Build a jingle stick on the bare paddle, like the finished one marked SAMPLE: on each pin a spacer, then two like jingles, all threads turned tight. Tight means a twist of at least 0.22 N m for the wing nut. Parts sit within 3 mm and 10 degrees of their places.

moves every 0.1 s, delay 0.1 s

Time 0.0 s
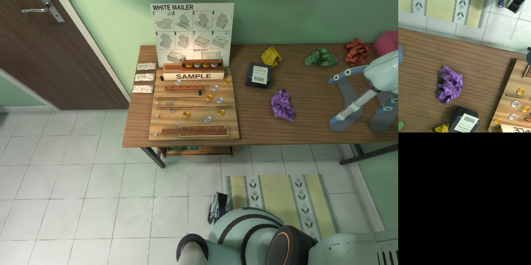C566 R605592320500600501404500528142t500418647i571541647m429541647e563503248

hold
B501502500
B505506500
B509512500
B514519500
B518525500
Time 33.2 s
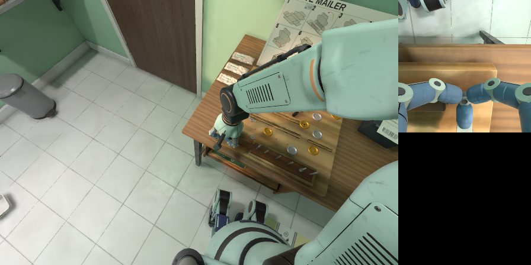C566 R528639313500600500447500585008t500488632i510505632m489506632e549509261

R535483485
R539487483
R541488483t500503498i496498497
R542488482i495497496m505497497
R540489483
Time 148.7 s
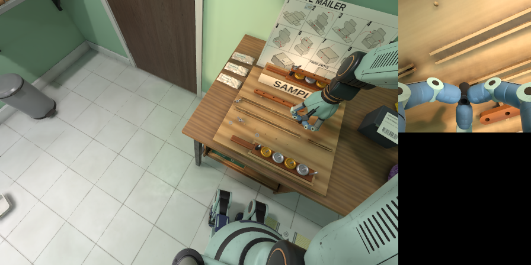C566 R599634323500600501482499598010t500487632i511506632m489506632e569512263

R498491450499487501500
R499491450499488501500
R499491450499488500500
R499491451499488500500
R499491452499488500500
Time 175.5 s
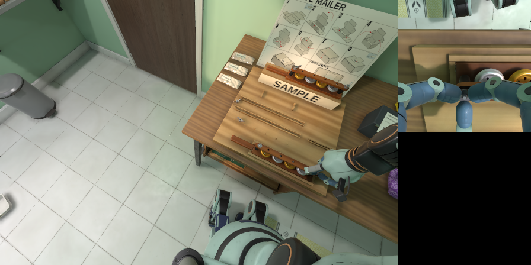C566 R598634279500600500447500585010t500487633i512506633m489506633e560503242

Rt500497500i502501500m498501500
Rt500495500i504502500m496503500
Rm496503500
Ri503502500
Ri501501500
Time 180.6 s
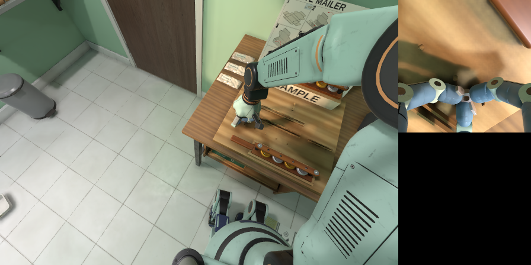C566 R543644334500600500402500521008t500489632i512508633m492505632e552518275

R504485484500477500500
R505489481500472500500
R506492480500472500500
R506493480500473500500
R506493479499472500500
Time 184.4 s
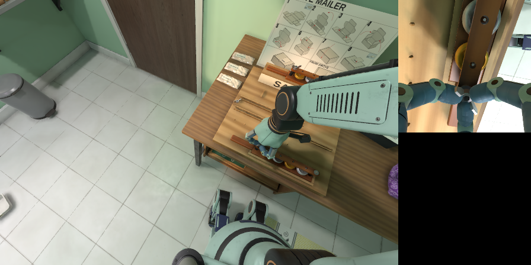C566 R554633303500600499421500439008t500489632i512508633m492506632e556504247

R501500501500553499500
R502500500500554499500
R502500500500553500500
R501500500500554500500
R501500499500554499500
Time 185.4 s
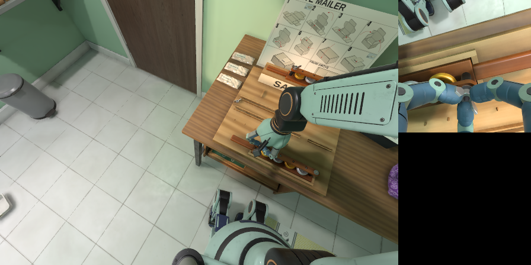C566 R556633303500600500491500600008t500489632i512508633m492506632e556504247

R500500499500554500500
R500500499500554500500
R499500499500553499500
R499500499500553499500
R499500499500554500500
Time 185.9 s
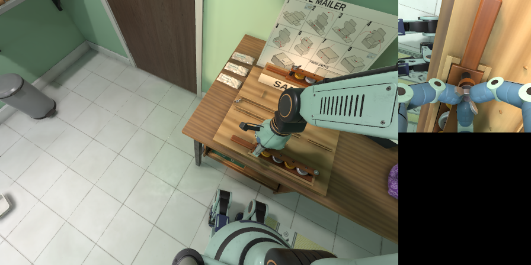C566 R555633302500600500574500568008t500489632i512508633m492506632e556503246

R499500499500554500500
R499500500500554500500
R499500500500554499500
R499500500500553499500
R499500501500554500500
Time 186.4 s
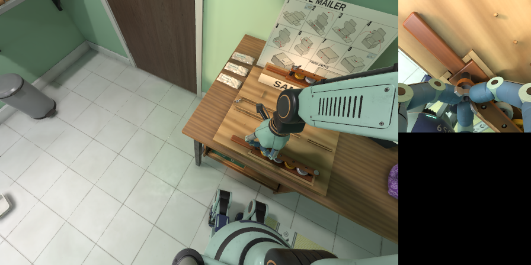C566 R554633302500600500593500462008t500489632i512508633m492506632e556503246

R499500501500554500500
R499500501500553499500t500506496i489496493
R499500501500548499500t500504497i491497495m505497497
R500500500500524500500t500501499i497499498m502499499
R500500500500500500500t500499500i501500500m499500500
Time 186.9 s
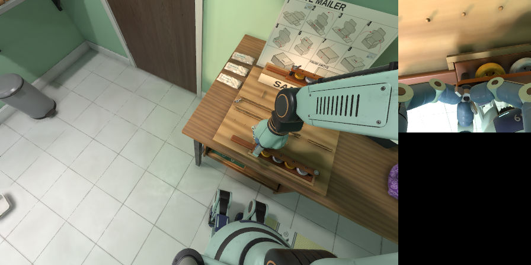C566 R554633302500600500535500406008t500488632i512508633m492506633e556504247

R500500500500493500500t500497500i503501500m497502500
R500498500t500495500i504502500m496503500
R500489500t500492500i506503499m491505499
R500481500500496501500i504502500m493504500
R500486500500478501500t500497500i501500500m496502500
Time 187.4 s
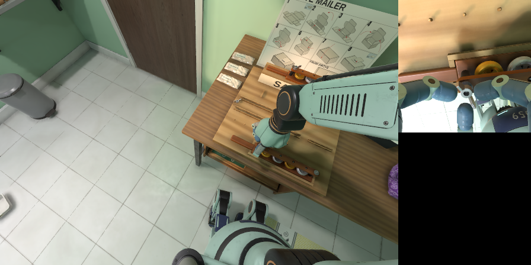C566 R554629302500600500541500409022t500481632i518511632m485509632e556503245

R500495500500460500500i499499500
R500500500500451500500
R501500500500450500500
R501500500500449500500
R500500501499450500500
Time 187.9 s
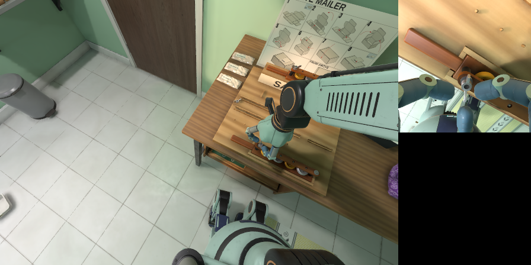C566 R554627302500600500594500466024t500480632i518510632m483510632e556502241

R500500501499449501500
R500500500500450501500
R501500500500449501500
R501500500500449500500
R500501500500449500500
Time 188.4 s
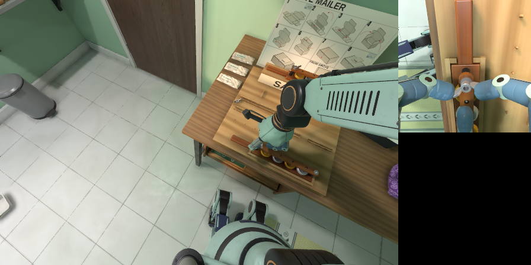C566 R554627303500600500582500558024t500480632i518510632m483510632e556502242

R500500500500449500500
R500500500500450501500
R500500500500450501500
R501500500500449500500
R501500500500450500500
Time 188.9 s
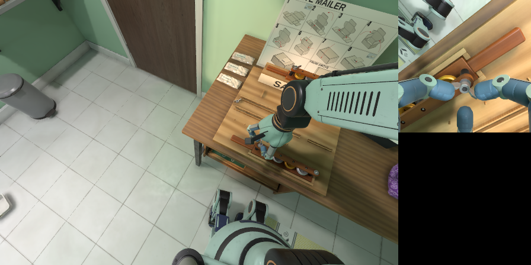C566 R555627302500600500489500599024t500480632i518510632m483510632e556502242

R500500500500449500500
R500500501500449500500
R501500500500449500500
R501500500500449500500
R500500500500449500500
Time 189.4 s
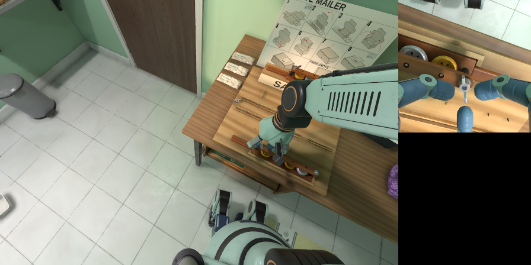C566 R555627302500600500417500556024t500480632i518510632m483510632e556502242

R500500500500449500500
R500500500500450500500
R501500500500449500500
R501500500500450500500
R500500500500449500500
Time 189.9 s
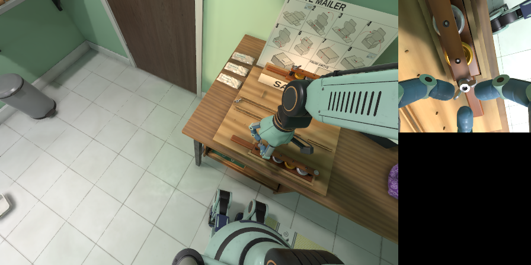C566 R555627303500600500407500463024t500480632i518510632m483510632e556502242

R500500500500450500500
R500500500500453500500
R500500500500470500500
hold
hold
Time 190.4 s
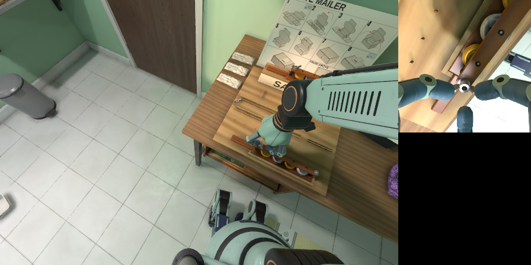C566 R555627303500600500457500410024t500480632i518510632m483510632e556502242

R500500500500500500500
hold
R500500500500501500500
R501500500500504500500
R501500500500508500500
R500501500500510500500
R500502500500509500500
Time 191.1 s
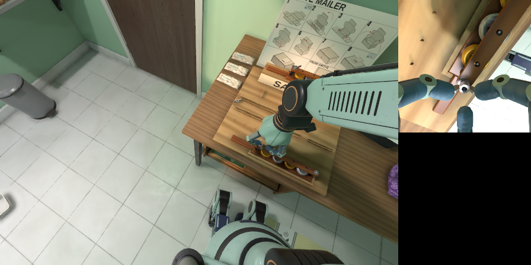C566 R555627303500600500452500412024t500480632i518510632m483510632e556502242

R500507500500505500500
R500513500t500505500i496498500m504497500
R500513500
R500508500t500504500i496498500m504497500
R500504500t500504500i496497500m504497500
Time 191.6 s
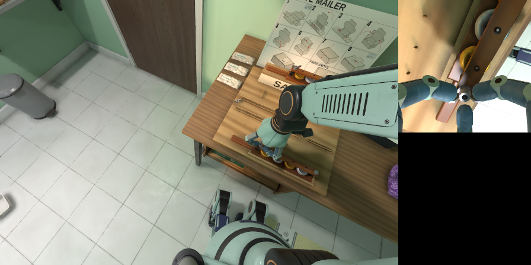C566 R555632303500600500444500417017t500484632i514508633m486508633e556503246

R500501500500504500500i496497500m504498500
R500500500500523500500t500504500i496498500m500501500
R500500499500544500500t500499500i495498499
R500501499500553500500i494498499m499500499
R500501500500555499500
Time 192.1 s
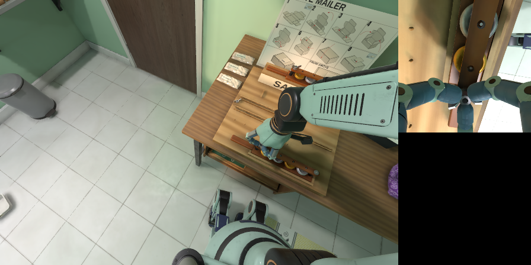C566 R555632302500600500414500450012t500487632i512504633m487509633e556503246

R499500501500554499500i494499499
R499500501500554500500i493499499m500499500
R500501501500555500500t500502499i496501498m502498499
R500501501500555500500t500505497i492499494m506496496
R499501501500555500500t500507496i489497492m510493493
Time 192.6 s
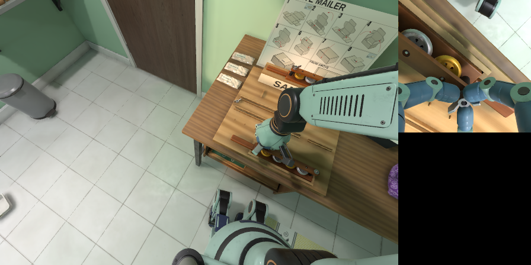C566 R555633302500600500408500539011t500486632i509502634m486509633e556503246

R500500501500554500500t500506496i488496491m511492492
R500500500500555500500
R500500500500554500500i488498492
R501500500500555500500t500504498
R501500500500556500500m509492493
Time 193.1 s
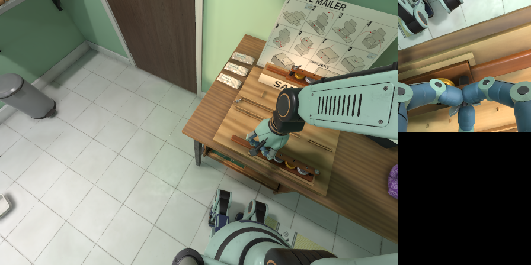C566 R555633303500600500498500600007t500490630i509500632m488510632e556503246

R501500500500555500500
R502500499500554500500i488499492
R502500499500555500500
R502501499500555500500
R502501500500555500500
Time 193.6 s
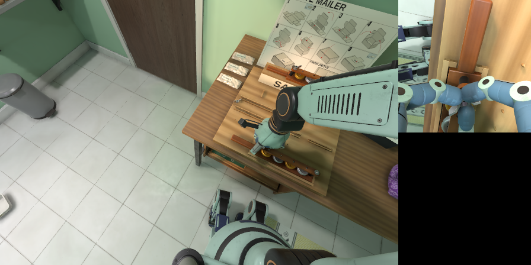C566 R555633303500600500586500552007t500489631i509500632m488509632e556504247

R502500499500554500500
R502500499500554500500
R502500499500555499500
R502500499500554499500
R501500499501554500500
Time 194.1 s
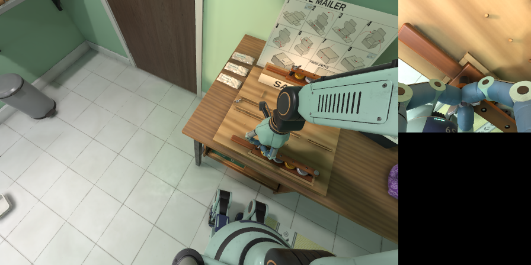C566 R555633303500600500592500461007t500489631i509500632m488509632e556504247

R501500499501555500500t500505497i487501492m508492494
R501500500500550499500t500504498i490500495m506494496
R500499500499525499500t500501499i497500498m503498498
R500499500500499500500t500499500i501500500m499500500
Rt500496500i503501500m498501500
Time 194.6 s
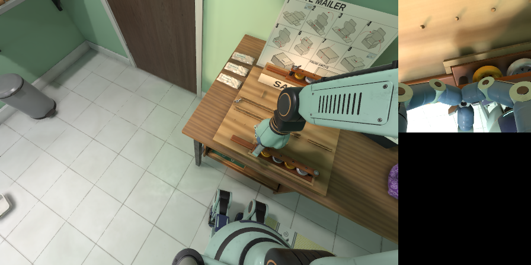C566 R555633303500600500534500406008t500489631i509500632m487509632e556504247

R500498500500497500500t500495500i504503499m496502499
R500489500t500493501i510509500m494503500
R500481500500496500500i510510500m496501500
R500485500500477500500t500497501i507510500m500499501
R500495500500457500500t500499501i501503501
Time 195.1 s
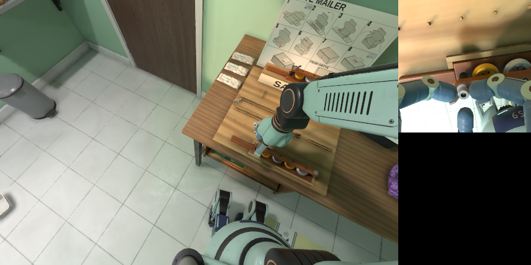C566 R555628303500600500540500408024t500481632i517507632m481511632e556503243

R500500500500448500500i498500501
R500500500500446500500
R500500500499446501500
R500500500499446501500
R500500500500446500500
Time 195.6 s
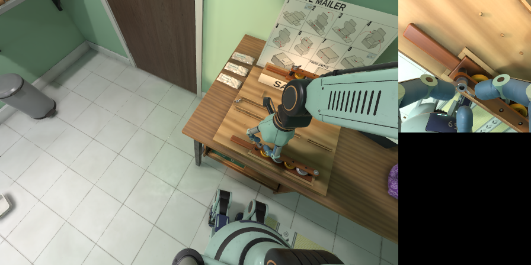C566 R555627303500600500598500478024t500480633i518510633m483510633e556502242

R500500500500446500500
R500500500500446501500
R500501500500446501500
R500500499500446500500
R499500500500446500500
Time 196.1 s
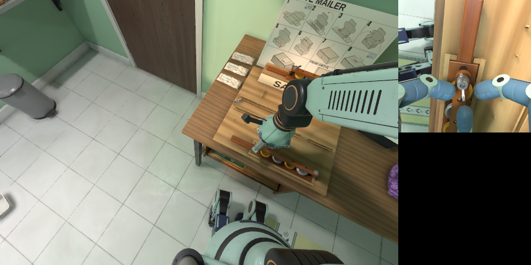C566 R555627303500600500562500579024t500480633i518510633m483510633e556502242

R499500500500445500500
R500500500500446500500
R500500500499447501500
R500500500499446501500
R500500500500445500500
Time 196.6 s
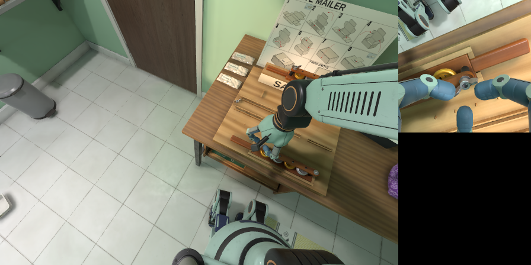C566 R555627303500600500464500593024t500480633i518510633m483510633e556502242

R500500500500446500500
R500500500500446500500
R500500500500446500500
R500500499500447500500
R500500499500446501500
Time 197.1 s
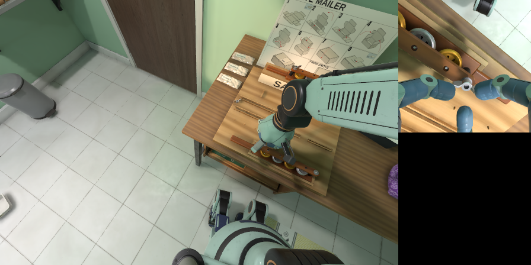C566 R555627303500600500404500527024t500480633i518510633m483510633e556502242

R500500500500446501500
R500500500500445500500
R500500500500445500500
R500500500500450500500
R500500500500469500500
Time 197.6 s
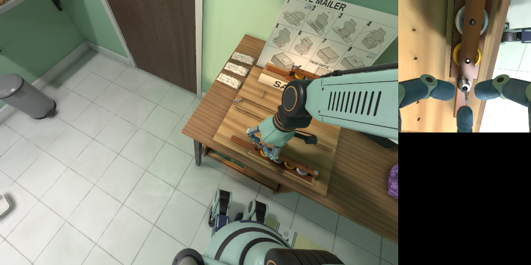C566 R555627302500600500428500430024t500480633i518510633m483510633e556502242

hold
R500500500500499500500
hold
R500500500500499500500
R500501500500492500500
